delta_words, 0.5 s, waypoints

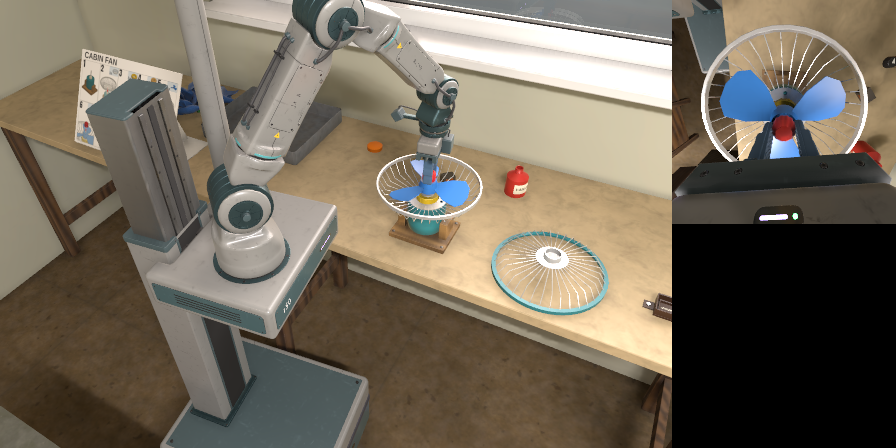R 187 799 1067, -1 100 0, 38 0 93, 31. Base. Camera 1753, -3 66 75, 100 5 0

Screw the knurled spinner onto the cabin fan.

R right 0 tipnear 1 cw 62 close 9 B500500500
